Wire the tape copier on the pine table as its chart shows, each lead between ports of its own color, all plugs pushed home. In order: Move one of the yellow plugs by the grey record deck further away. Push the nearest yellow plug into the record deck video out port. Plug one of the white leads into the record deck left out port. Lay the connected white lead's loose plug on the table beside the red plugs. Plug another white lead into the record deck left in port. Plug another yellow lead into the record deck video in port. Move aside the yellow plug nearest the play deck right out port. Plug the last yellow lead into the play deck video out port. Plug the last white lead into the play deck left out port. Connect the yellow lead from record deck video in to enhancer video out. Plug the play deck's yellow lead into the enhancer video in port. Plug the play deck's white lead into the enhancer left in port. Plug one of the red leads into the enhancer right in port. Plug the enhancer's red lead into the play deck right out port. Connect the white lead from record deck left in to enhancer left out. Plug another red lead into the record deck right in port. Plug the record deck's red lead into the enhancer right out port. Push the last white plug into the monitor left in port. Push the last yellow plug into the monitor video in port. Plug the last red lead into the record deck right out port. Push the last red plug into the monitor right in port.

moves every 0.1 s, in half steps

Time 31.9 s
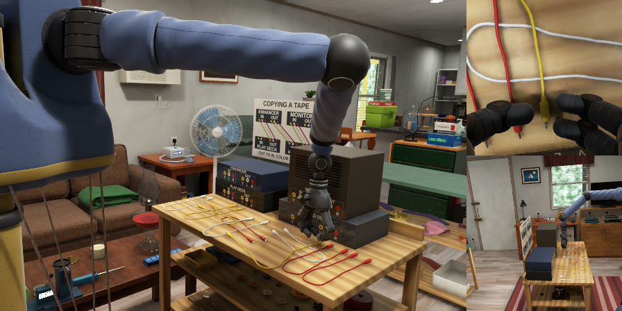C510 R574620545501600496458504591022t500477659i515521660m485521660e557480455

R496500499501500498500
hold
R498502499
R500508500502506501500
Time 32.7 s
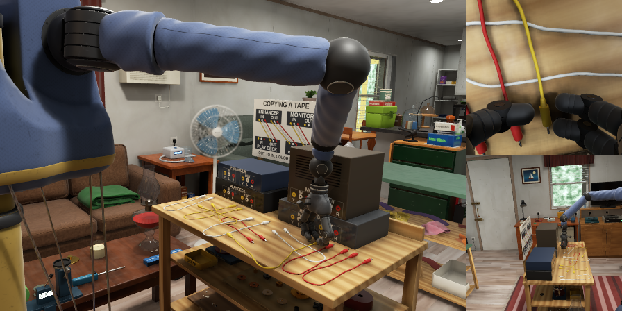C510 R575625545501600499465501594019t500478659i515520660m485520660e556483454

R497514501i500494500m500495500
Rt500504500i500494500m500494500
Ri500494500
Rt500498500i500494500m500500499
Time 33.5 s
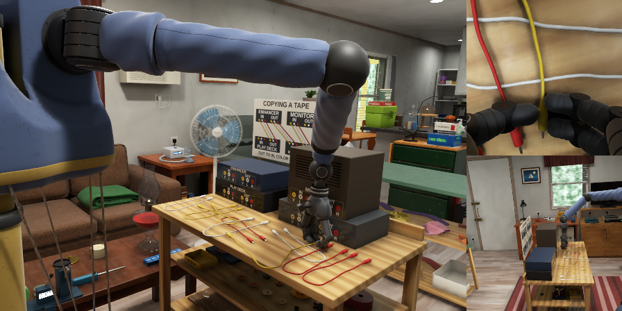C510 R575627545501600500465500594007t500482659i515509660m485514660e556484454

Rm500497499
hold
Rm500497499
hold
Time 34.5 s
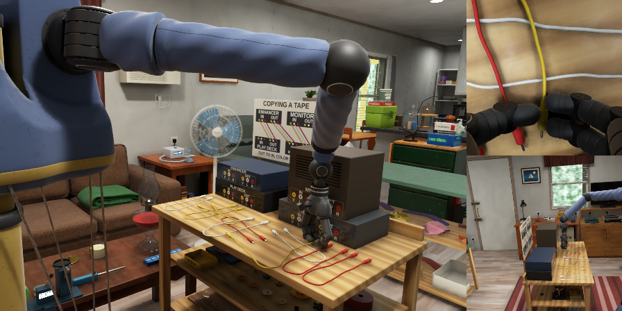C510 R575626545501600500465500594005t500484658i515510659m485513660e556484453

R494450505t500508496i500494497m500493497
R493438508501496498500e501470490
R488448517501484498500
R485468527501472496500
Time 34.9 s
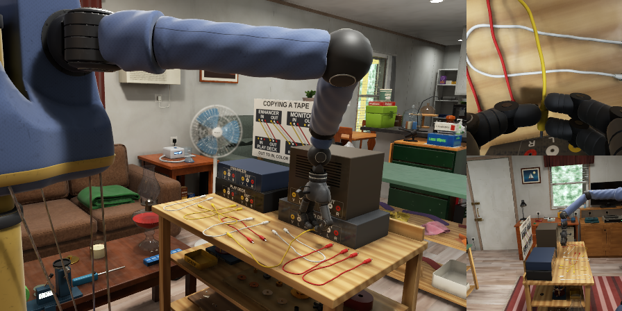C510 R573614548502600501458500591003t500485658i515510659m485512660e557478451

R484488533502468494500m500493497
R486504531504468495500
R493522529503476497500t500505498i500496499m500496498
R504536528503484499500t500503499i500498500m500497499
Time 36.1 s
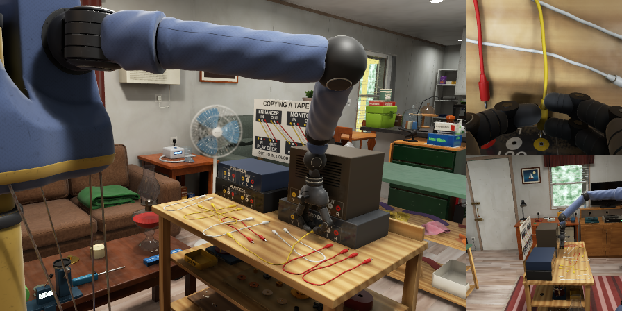C510 R575620558505600504438500579003t500485659i515509660m485511660e557480461

R499498502501494498500
R501496503501490498500t500508495i500493496m500493496
R503496503501492498500
R506498506
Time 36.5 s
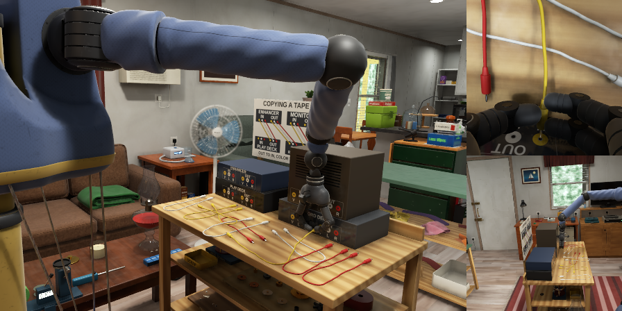C510 R576619559506600505434500575003t500485659i515509660m485511660e557480461

R506500506
R503496505
R499494502503500499500
R501492503
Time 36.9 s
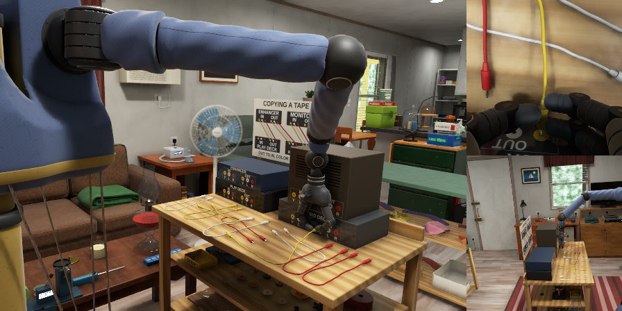C510 R577619559506600505434500575002t500485659i515509660m485511660e557480461

R501492503
R505492506501500498500
R506494508
R506496508
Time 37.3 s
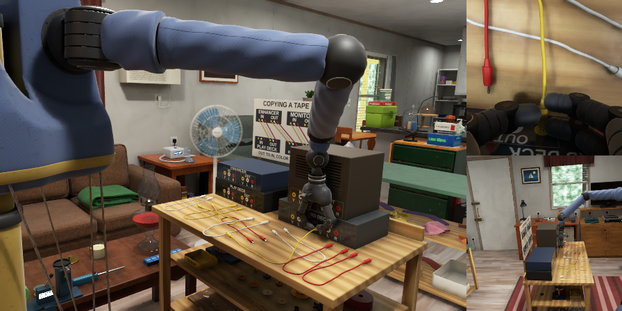C510 R578618560506600505434500575003t500485659i515509660m485512661e557480461

hold
hold
hold
R497498501t500509495
R496498501t500507496i500496497m500494496
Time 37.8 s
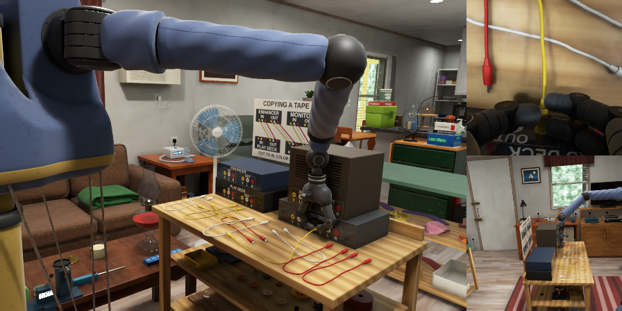C510 R578618560506600506434500575003t500485659i515509660m485512661e557480461

R492502498501500498500t500502498i500502499m500500498
R489508495503498497500t500498499i500507500m500504499
R488512492504498495500t500496500i500508500m500505500
R490512491m500505501
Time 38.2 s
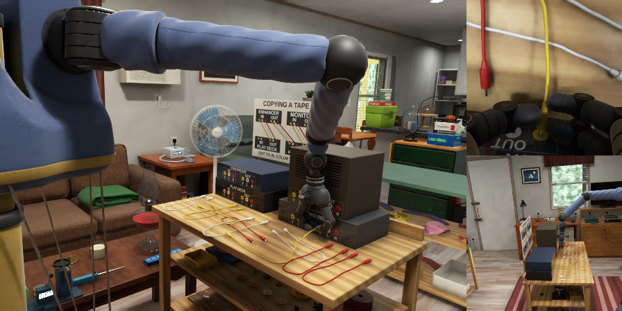C510 R577620559508599507434500575009t500483658i515514660m485514660e557481459

R494508494
Ri500501500m500501500
R497500501501500498500
R497498501t500506500i500496500m500496500
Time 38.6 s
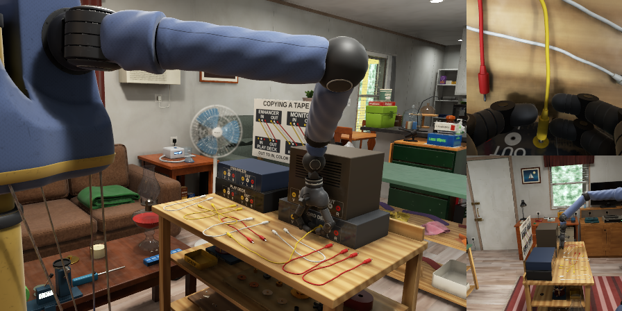C510 R576621559509599507434500575014t500481659i515517660m485517660e557481458

Ri500495500m500495500
Ri500495500m500495500
Rt500499499i500495500m500500499
R498500499i500495500
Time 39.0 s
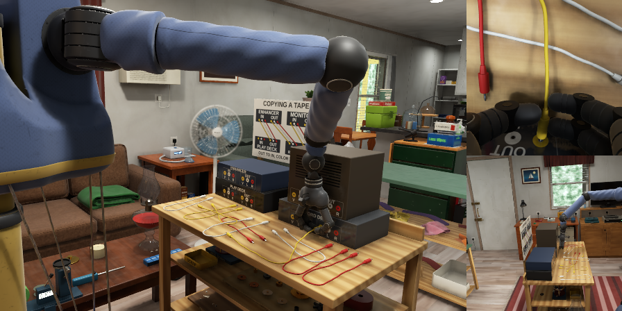C510 R576621559510599508434501575007t500485659i515513660m485515661e557481458

Rt500499499i500495500
Ri500495500
Ri500494500
Ri500494499
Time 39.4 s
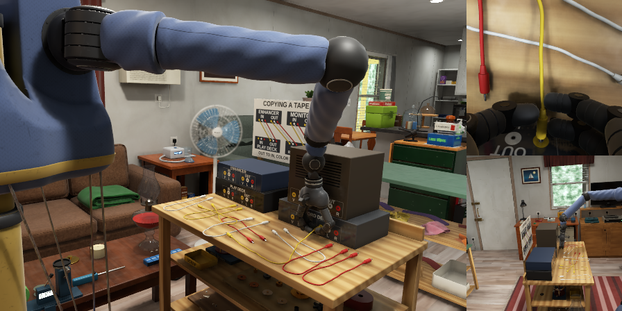C510 R576621559510599508434501575006t500483659i515508661m485515660e557481458

Rt500504499i500497498m500498500
Rt500509496i500494496m500494498
Rt500514492i500491493m500490495
Rt500514492i500489493m500490495
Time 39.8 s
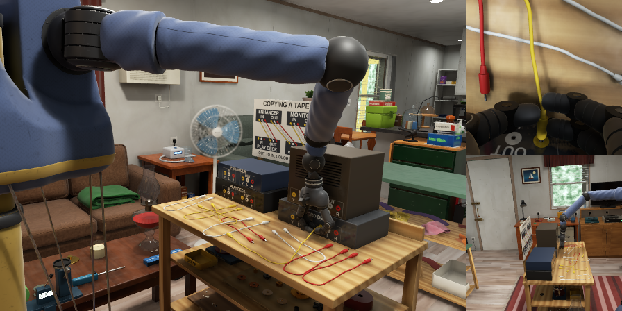C510 R576621559510599508434501575003t500485659i515506660m485513659e557481458

hold
hold
hold
R499500502
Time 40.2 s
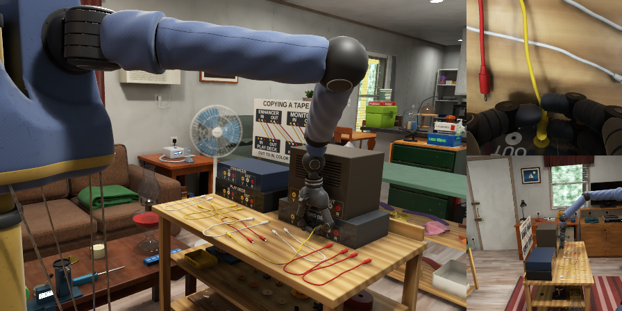C510 R576621559510599508434501575000t500486658i515505659m485513659e557481458

R505498506
R509496511
R512496514
R514496515
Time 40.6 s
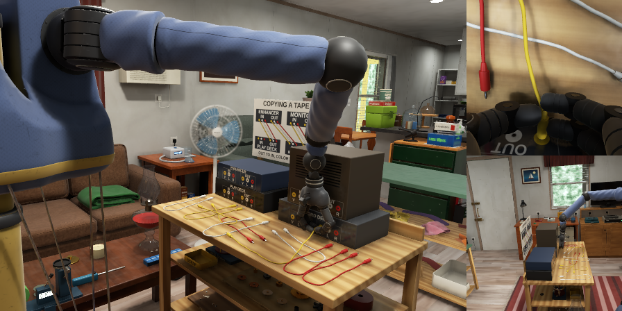C510 R577621559510599508434501575000t500486658i515505659m485513659e557481459

hold
hold
R508496509
hold
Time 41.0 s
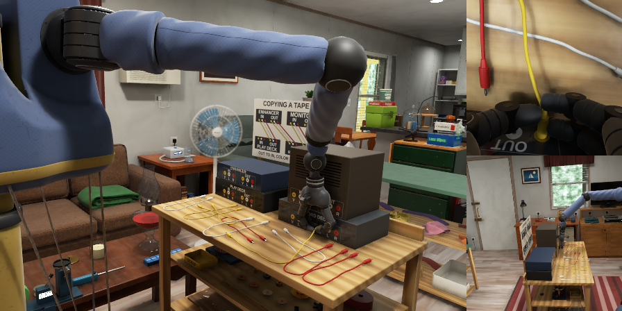C510 R578621560510599508434501575000t500486658i515505659m485513659e557481460

hold
hold
hold
R501496504e501494504
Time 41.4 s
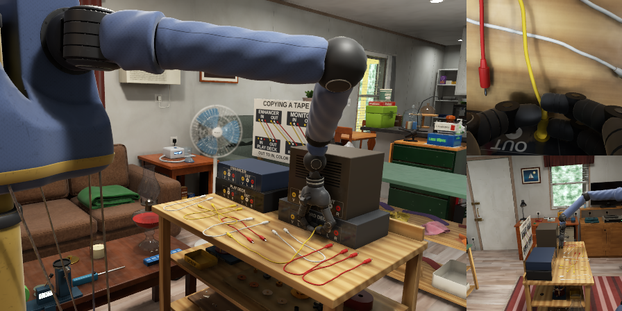C510 R578621560510599508434501575000t500486658i515505659m485513659e557481460

R496496501i500491495e501490498
R496498499t500508495i500497497m500494497
Rt500498499i500508500m500502499
Rt500492501i500515501m500508501
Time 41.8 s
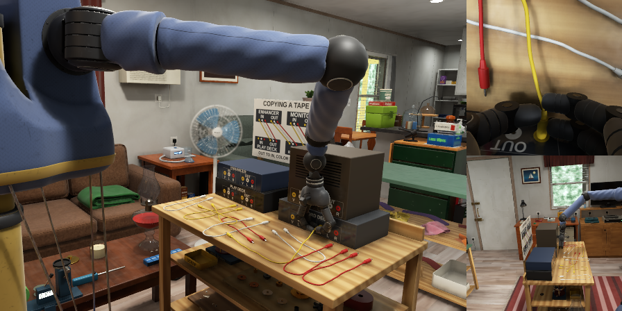C510 R578621560510599508434501575003t500485658i515508659m485514659e557480459

Rt500492501i500515501m500508501
Rt500493501i500511501
Rt500497500i500504500
hold
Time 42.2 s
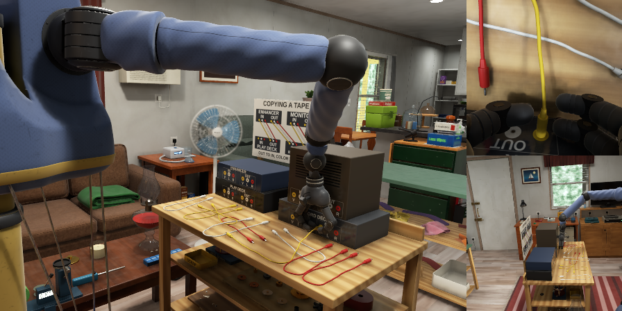C510 R577620560510599508434501575023t500477659i515522660m485521660e557480459

Rt500501500
R496500499t500501500
R495496496
R486480491500498500500
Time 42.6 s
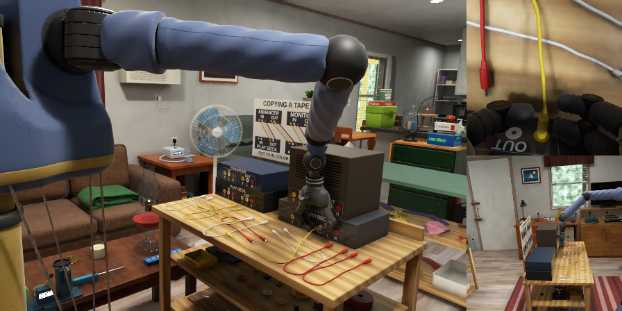C510 R577620559510599508434501575022t500477658i515522660m485521660e557480459

R474464488500496500500
R454454494497480501500
R438456504496462501500
R436474512493448502500e502478513
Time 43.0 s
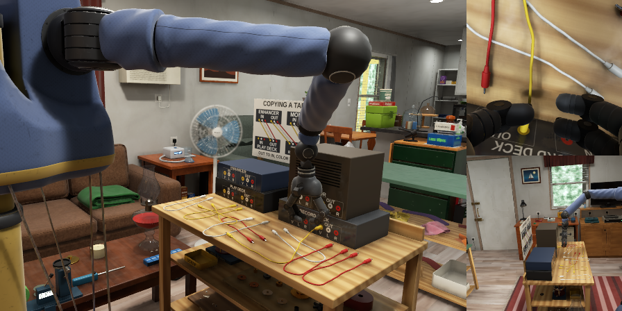C510 R567611558508599508420502560022t500477658i515522660m485521660e557476455

R441492515493438502500e502484526
R442500518491432501500e503486530
R442500518492432500500e503486539
R441500515492432498500
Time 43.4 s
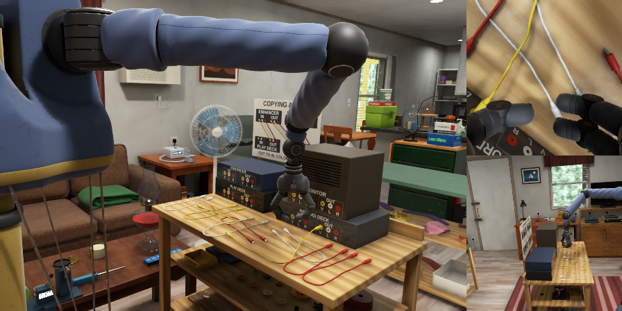C510 R555610562505600505401504515022t500477658i515522660m485521660e558473462

R441502515492434498500
R441520515492438498500
R447536515494444498500
R461544511497462497500e500514535
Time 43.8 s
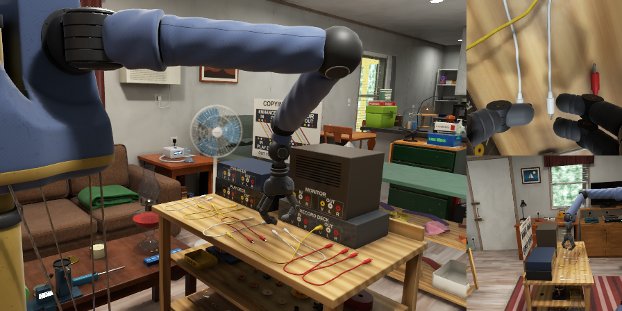C510 R544616565505600503405505471022t500477658i515522660m485521660e558474471

R475540505499480497500e499512523
R487524500e500508508
hold
R496502499500500500500
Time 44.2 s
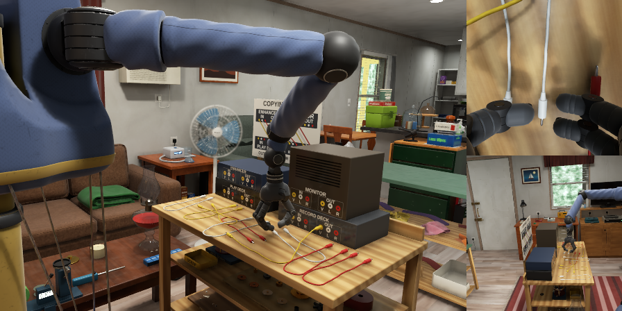C510 R542620565506600502406506466022t500477658i515522660m485521660e558476474

hold
hold
R498504499
R498510499
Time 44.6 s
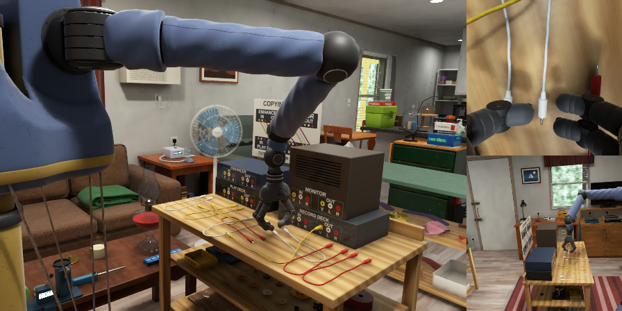C510 R542621565505600502406506465022t500477658i515522660m485521660e558476475

R498512499
R498512499500498500500
R498510499
R497510501
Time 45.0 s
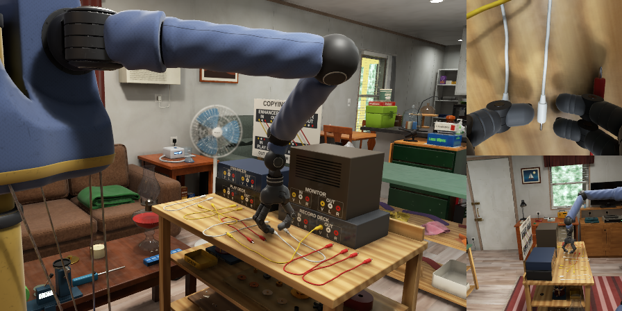C510 R542623565505600502407506465022t500477658i515522660m485521660e558477475

R497510501
R498512499
R498512499
R498512499
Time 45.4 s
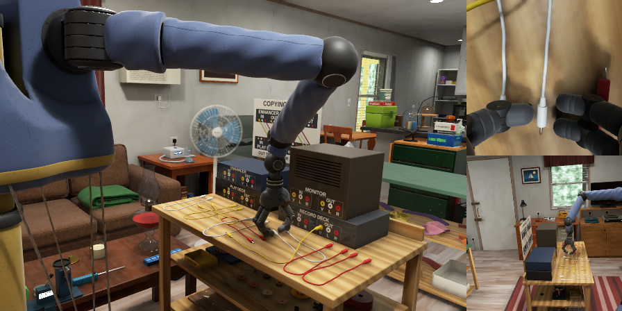C510 R542626566505600502407506464022t500477658i515522660m485521660e558479476

R498512499
R496512499
R496500499
Rt500499501
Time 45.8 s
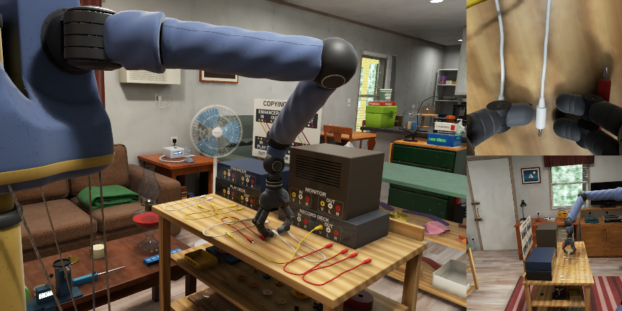C510 R542626566506600503407507465022t500477658i515522660m485521660e558480476

hold
R498500499
hold
hold
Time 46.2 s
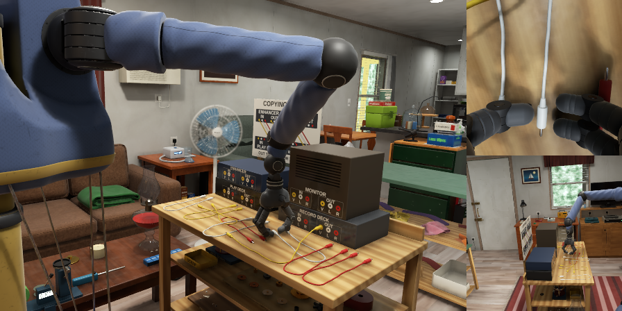C510 R542626566506600502407506465022t500477659i515522660m485521660e558479476

Rt500505500i500495500m500495500
hold
Ri500495500m500495500
Rt500503500i500495500m500495500
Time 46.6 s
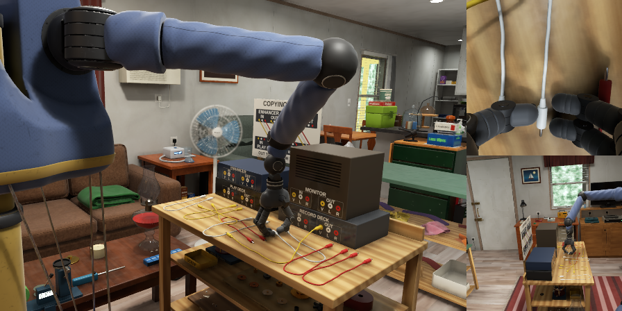C510 R542626566505600502407506465012t500482659i515517660m485516660e558479476

Rt500503500i500495500m500495500
Rt500503500i500495500m500495500
Rt500499500i500495500m500495500
Ri500495500m500499500
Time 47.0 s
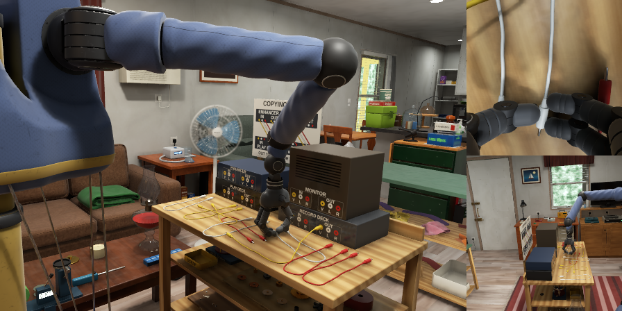C510 R542626566505600502407506465005t500484659i515512660m485511661e558479476

Ri500495500
Rt500503499i500500499m500499499
Rt500505498m500497498
hold
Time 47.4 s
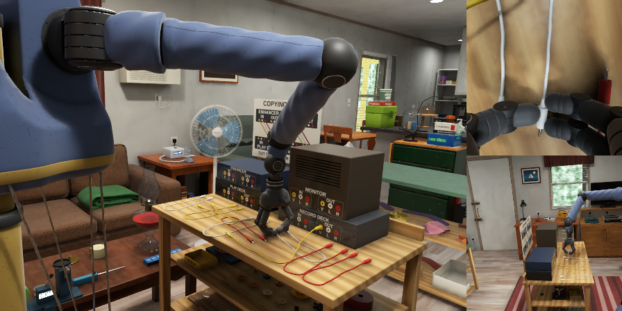C510 R542626566505600502407506465004t500484658i515510660m485511660e558479476

Ri500499500m500497499
hold
hold
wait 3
R497500497
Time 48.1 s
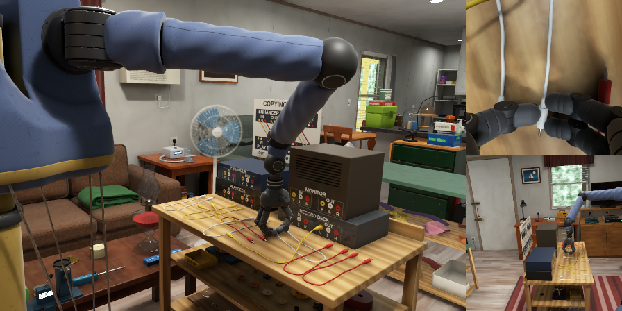C510 R542626566505600502407506465004t500484658i515510660m485511660e558479476

hold
R498500499
hold
hold
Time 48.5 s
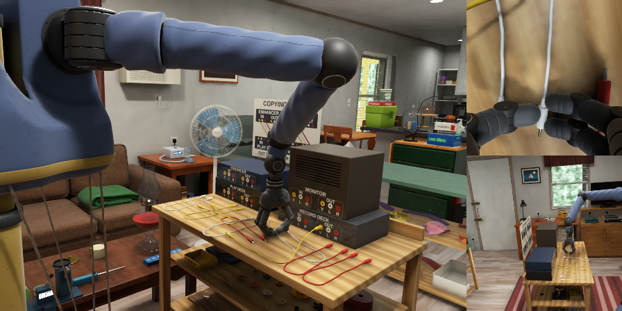C510 R542626565505600502407506465004t500484658i515510660m485511660e558479476

R498484499
R499462496500502500500t500505498i500497499m500496498
R508438488499508502500i500497498m500495498
R520426477498520508500
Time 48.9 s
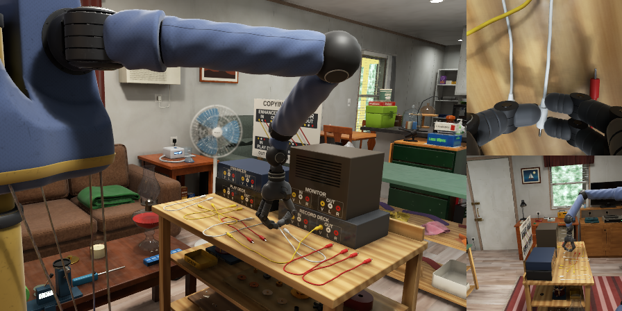C510 R543616564504600502405505469003t500485659i515510660m485511660e558476472

R533444466497540516500t500505497e500472446
R541472462499556525500
R548492460500562527500i500497498
R550500461502564526500
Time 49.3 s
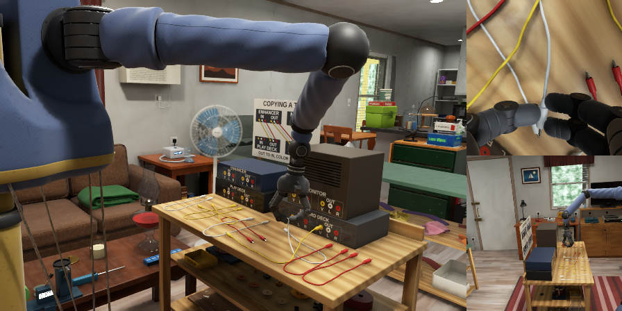C510 R552611556488599503401488509003t500485659i515510660m485511661e557474459

R556498467507564525500
R559500472511564524500
R564502476516566524500e488516423
R568506477516564522500
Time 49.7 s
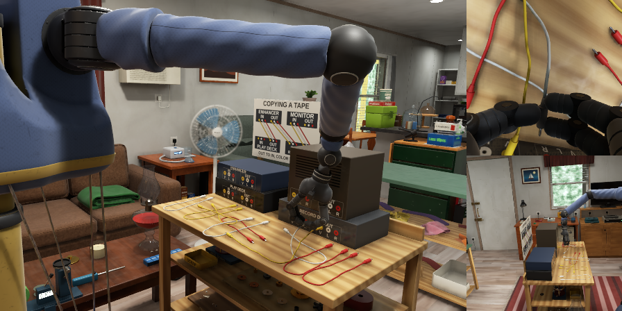C510 R566611550475595520420468552003t500485659i515510660m485511661e555478443

R570518484516554515500
R567534493514542510500
R552536508509524505500
R531530516
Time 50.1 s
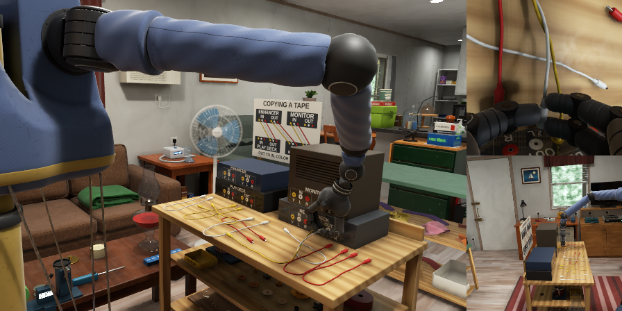C510 R578616550475591533438459567003t500485659i515510660m485511661e553483436

R512516514503502499500
hold
hold
hold
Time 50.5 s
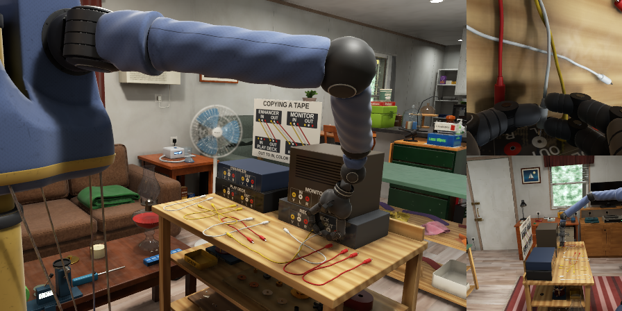C510 R580618551475591534439458567003t500485659i515510660m485511661e554484438

R498500499501500498500
Rt500506497i500496498m500494497
R499500504501500498500t500508495i500495497m500492496
R500500506
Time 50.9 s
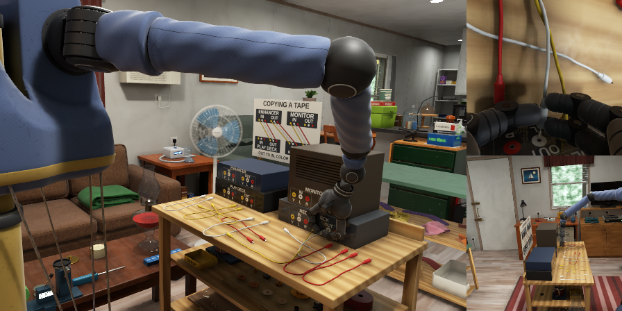C510 R580618552476591534439459567003t500485659i515510660m485511661e554484438

R503498505503500499500t500509495i500494497
R506498506
R507498504
R505498506503502497500
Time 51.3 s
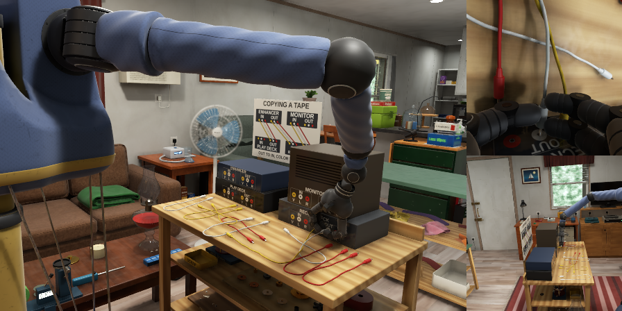C510 R582618553477591536439458567003t500485659i515509660m485511661e554485439

R505496504504504493500
R505494504504504493500
R506494506
R504496508
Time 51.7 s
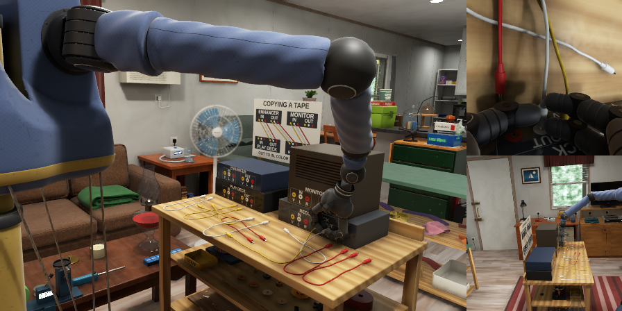C510 R583618554481590538439459567003t500485659i515509660m485511661e553485436

hold
hold
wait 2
R497498501t500508495i500495497
R496498501t500504497i500500499m500498498
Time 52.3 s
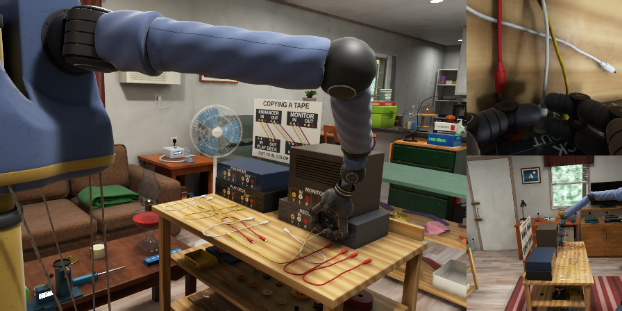C510 R583618554481590538439459567003t500485659i515509660m485511661e553485437

R492504500503500499500t500499499i500506500m500504499
R487510496503502497500t500497499i500508500m500506499
R485512495503504497500m500506499
R487512496503504497500t500497500m500504500
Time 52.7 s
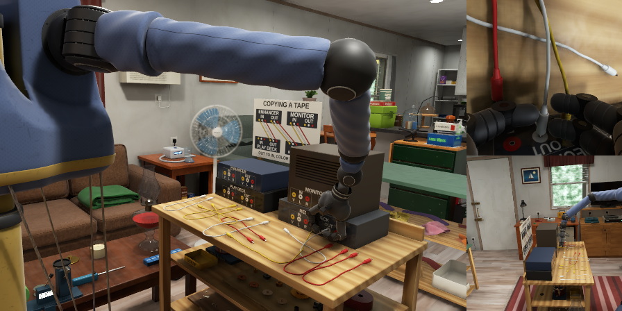C510 R581620554483590540439458568012t500482658i515517660m485516660e553486434

Rt500499500m500501500
hold
R498500499
Rt500506500i500495500m500495500
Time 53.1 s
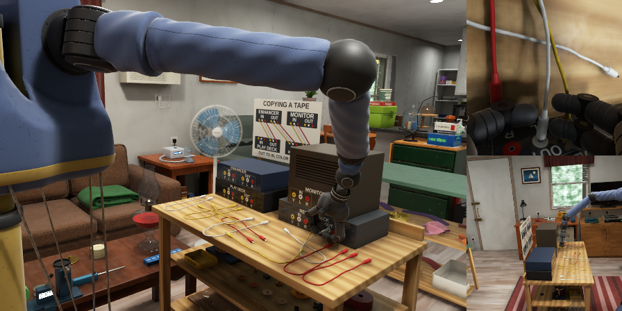C510 R581621553483590541439458568014t500481658i515517660m485517660e552486433

hold
R498500499i500495500m500495500
Rt500498500i500495500m500501500
Ri500495500
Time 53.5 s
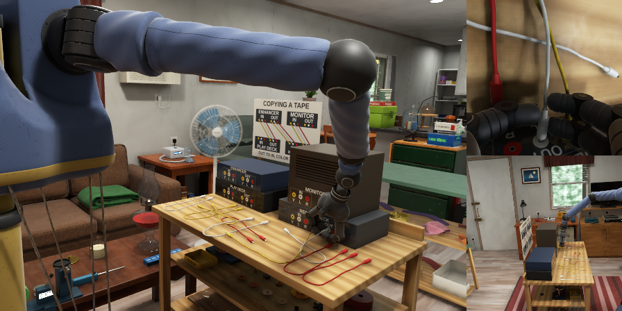C510 R581621553483590541439458568007t500484659i515511660m485515661e552486433

Ri500495499
Ri500494500
Ri500495500
Ri500494500
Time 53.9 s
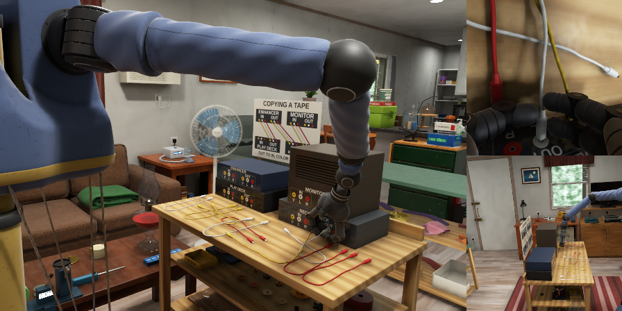C510 R581621553483590541439458568007t500482659i515507661m485515660e552486433

Rt500504498i500498498m500497499
Rt500510496i500494496m500493497
Rt500514492i500491493m500489495
Rt500514492i500489493m500490495
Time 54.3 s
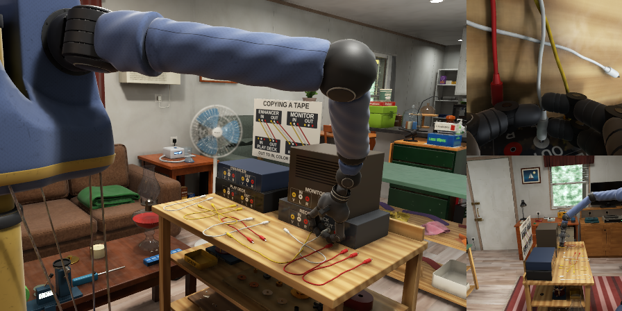C510 R581621553483590541440458568002t500485658i515506660m485513659e552486433

hold
Rm500490495
Ri500491495
R501498504
R506496508e505494516
R511494512
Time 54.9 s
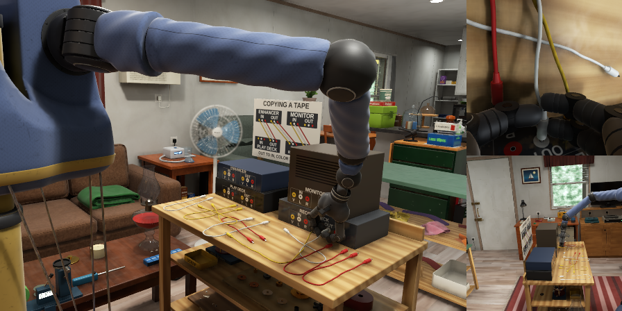C510 R581621553483590541440458568000t500486658i515505659m485513659e552486434

R514496515
R514496515
hold
hold
